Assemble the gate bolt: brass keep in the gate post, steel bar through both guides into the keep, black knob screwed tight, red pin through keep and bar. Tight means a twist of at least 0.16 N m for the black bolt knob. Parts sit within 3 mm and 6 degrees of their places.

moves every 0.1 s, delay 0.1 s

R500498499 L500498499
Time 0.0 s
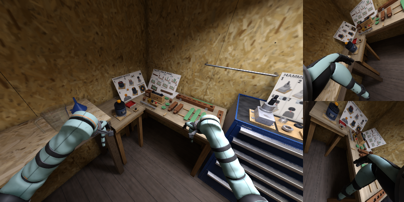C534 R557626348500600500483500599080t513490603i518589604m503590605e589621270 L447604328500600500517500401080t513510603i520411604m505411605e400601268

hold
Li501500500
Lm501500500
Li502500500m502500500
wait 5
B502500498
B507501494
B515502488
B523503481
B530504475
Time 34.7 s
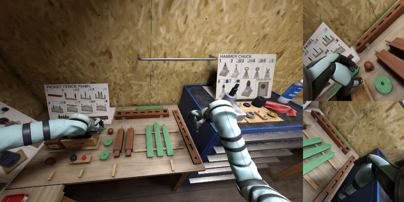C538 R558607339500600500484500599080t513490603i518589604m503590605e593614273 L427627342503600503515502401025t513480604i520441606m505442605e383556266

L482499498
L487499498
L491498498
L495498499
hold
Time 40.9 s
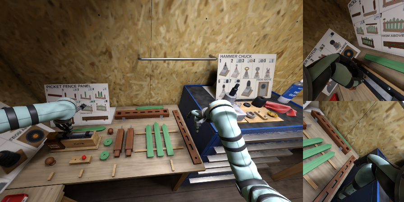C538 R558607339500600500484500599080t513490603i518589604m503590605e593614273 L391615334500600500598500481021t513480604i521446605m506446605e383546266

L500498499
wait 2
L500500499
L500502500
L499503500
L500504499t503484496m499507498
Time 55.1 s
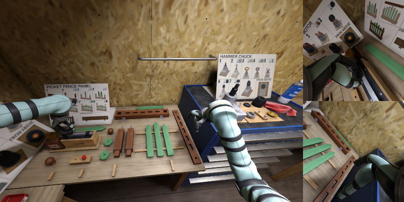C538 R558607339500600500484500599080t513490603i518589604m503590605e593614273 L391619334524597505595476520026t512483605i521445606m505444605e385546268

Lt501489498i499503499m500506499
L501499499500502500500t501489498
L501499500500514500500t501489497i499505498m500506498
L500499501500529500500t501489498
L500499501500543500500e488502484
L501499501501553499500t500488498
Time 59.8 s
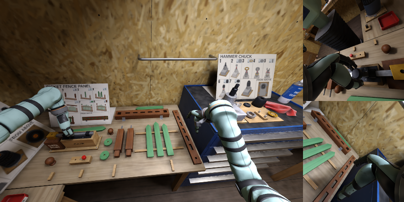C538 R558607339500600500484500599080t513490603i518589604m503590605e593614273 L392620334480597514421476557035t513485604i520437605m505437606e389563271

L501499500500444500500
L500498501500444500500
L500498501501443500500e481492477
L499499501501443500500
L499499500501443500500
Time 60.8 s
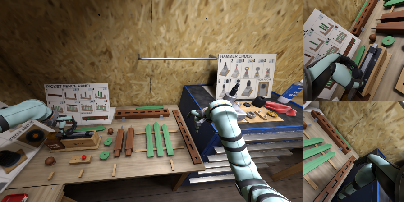C538 R558607339500600500484500599080t513490603i518589604m503590605e593614273 L391620335497597475488475404036t513485604i520437605m505437606e375553254

L499497499501443500500
L499498498500443500500
L498498497500443501500
L499498497500443501500
L500498497500444501500e518494526
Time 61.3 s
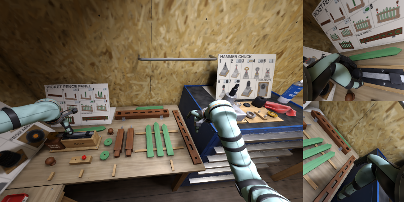C538 R558607340500600500484500599080t513490603i518589604m503590605e593614273 L390620335522597489585475453036t513485604i520437605m505437606e380548261

L501498497499450501500
L501498497499459501500
L501498498499476500500
hold
hold
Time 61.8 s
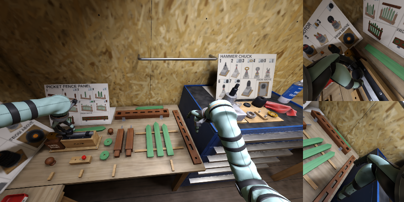C538 R558607339500600500484500599080t513490603i518589604m503590605e592614273 L390620334524597505595475519036t513485604i520437605m505437606e385545268

hold
Lt500495500i500505500m500506500
hold
Lt500495500i500505500m500506500
Lt500501500i500505500m500506500
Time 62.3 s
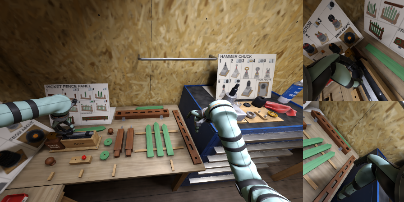C538 R558607339500600500484500599080t513490603i518589604m503590605e593614273 L391620335524597505595475520027t513482605i520442605m505442606e386545268

Lt500501500i500505500m500506500
Li500505500m500501499
Lt500496500i500501500m500502499
Lt501489498i499503499m500504498
Lt501486497i499504498m500506498
hold
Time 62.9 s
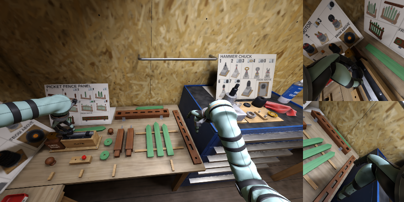C538 R558607339500600500484500599080t513490603i518589604m503590605e593614273 L391620335524597505595475520024t513482605i520445606m505445605e386545268

L500498499500507500500i499506498m500507498
L500498499500521500500
L500499500501536500500
L500499501501548499500
L501499501500555499500t499486497i499507499m500507498
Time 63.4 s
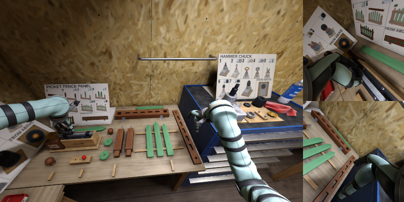C538 R558607339500600500484500599080t513490603i518589604m503590605e593614273 L391620335524597497597476490022t514481604i520445605m505446605e383546265

L502499501500557500500t499484496i499508498m500508497
L502499500501558500500t499483496
L502499500500558499500
L502499499500558499500e495506492
L502499499500557499500
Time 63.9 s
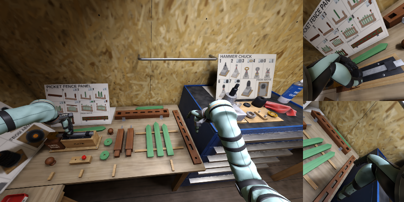C538 R558607339500600500484500599080t513490603i518589604m503590605e593614273 L391620335509597477538475411022t514480605i520445605m505446605e376550255

L502499499500557499500
L502499498500557499500
L502499497500558499500
L502499497500558499500
L502499497500557499500
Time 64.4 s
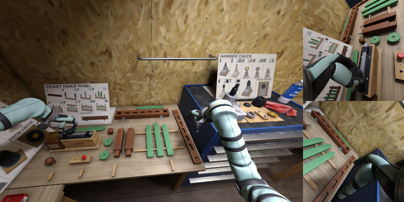C538 R558607339500600500484500599080t513490603i518589604m503590605e593614273 L391619335482597483430475433022t514480605i520445605m505446605e378558258

L502499497499557499500
L501498497499558500500
L500499497500558500500
L500499496500557500500e522501525
L499499496500557501500
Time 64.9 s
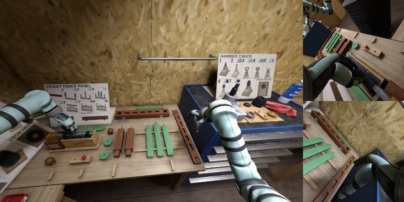C538 R558607339500600500484500599080t513490603i518589604m503590605e593614273 L392620334477597506405476520022t514480605i520445605m505445605e385563268

L499498498500558501500
L499498498499558501500
L498498498500557501500
L498498499500557501500
L498499500500558501500
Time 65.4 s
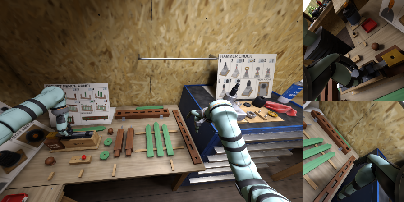C538 R558607339500600500484500599080t513490603i518589604m503590605e593614273 L391620334494597524474476593022t513480605i520445605m505445606e392564274

L499499500500558501500
L499498500500553501500
L499498501500546500500
L500498500500533500500
L500498500501515500500
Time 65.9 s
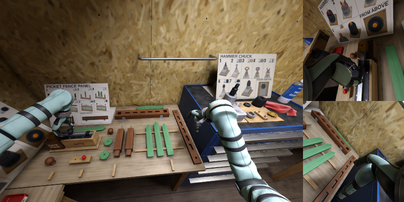C538 R558607339500600500484500599080t513490603i518589604m503590605e593614273 L391620334517597517566476571022t513480605i520445605m505445606e389570270

Lt499487496m500508497
L501498499t499489497i499506498m500507498
Lt499487496i499507498
Lt500493499i500503499m500504499
Lt501500500i500500501m500501500
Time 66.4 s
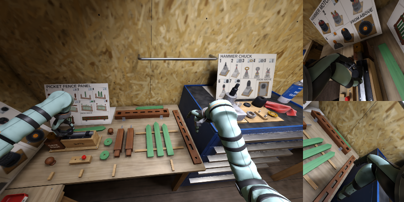C538 R558607339500600500484500599080t513490603i518589604m503590605e593614273 L391620334519597515575476562022t512480604i520445605m505445606e389572269

L501498499500492500500t501501500i500499500m500499500
L502499498500478500500t500501500i500498500m500498500
L503499498500464500500t500502500i500498500m500498500
L503498498500452500500t500502500i500497500m500498500
L502498498500445500500t500504500i499493500m500493499
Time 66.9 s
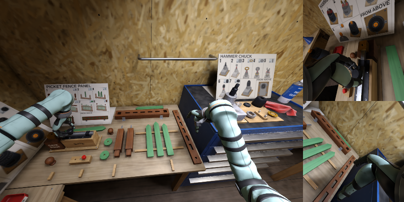C538 R558607339500600500484500599080t513490603i518589604m503590605e593614273 L391620334511597521544476587028t512482605i521442606m505442606e391567273

L502498499500443500500t500502500i499494500m500495499
L503497499500443501500i499497500
L503498499500444500500
L502498499500444500500
L502498500500443500500
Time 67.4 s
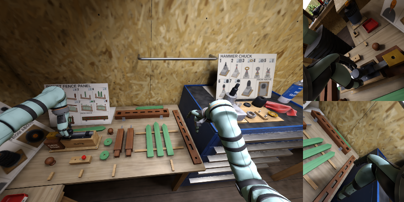C538 R558607339500600500484500599080t513490603i518589604m503590605e593614273 L392620334488597521453476585035t512485605i520437606m505437605e392563275

L501498500501443500500
L501499501501443500500
L500499501500443500500e482495479
L499499500501444500500
L499499500501444500500
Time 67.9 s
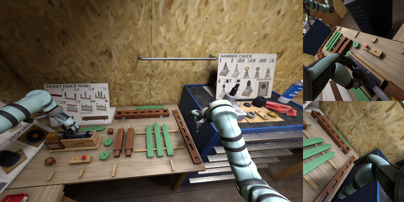C538 R558607339500600500484500599080t513490603i518589604m503590605e593614273 L392620335475597496404475487035t512485605i520437606m505437605e381561263

L499498501501443500500
L499498500501443500500
L499499499501444500500e492482487
L499499499501444500500
L498498499501443500500
